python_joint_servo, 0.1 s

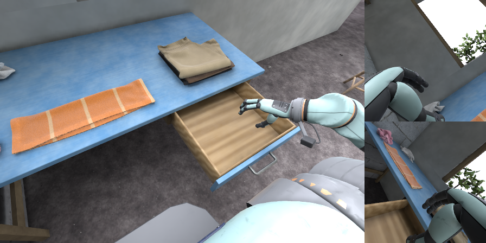R joints -52 54 41 132 -87 43 127, 270 -414 930, 31 14 -94, 85 41 34, 54, tips 12 6 104, 18 73 105, 3 73 105. L joints 6 42 0 127 33 -37 44, 508 259 992, 68 -34 -64, -68 0 -73, 54, tips 12 -6 105, 18 -73 105, 3 -72 105. Torso joints 240. Base. Head -32 49. Camera 122 -42 1355, 46 -34 -82, -52 -85 7
right.servo_j([-0.916, 0.941, 0.719, 2.309, -1.518, 0.743, 2.211])
right.gripper.move(0.054)
right.move_thumb(0.012, 0.006, 0.104)
right.move_index(0.018, 0.073, 0.105)
right.move_middle(0.003, 0.073, 0.105)
left.servo_j([0.104, 0.728, -0.004, 2.218, 0.582, -0.642, 0.768])
left.gripper.move(0.054)
left.move_thumb(0.012, -0.006, 0.105)
left.move_index(0.018, -0.073, 0.105)
left.move_middle(0.003, -0.072, 0.105)
torso.move(0.240)
base.move(0.000, 0.000, 0.000)
head.move(-0.550, 0.850)

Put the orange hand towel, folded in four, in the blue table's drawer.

right.servo_j([-0.818, 1.078, 0.647, 2.308, -1.583, 0.736, 2.317])
right.gripper.move(0.058)
right.move_thumb(0.012, 0.003, 0.104)
right.move_index(0.018, 0.075, 0.105)
right.move_middle(0.003, 0.075, 0.105)
left.servo_j([0.103, 0.730, -0.002, 2.220, 0.583, -0.642, 0.768])
left.move_thumb(0.013, -0.006, 0.105)
left.move_middle(0.003, -0.073, 0.105)
head.move(-0.547, 0.848)
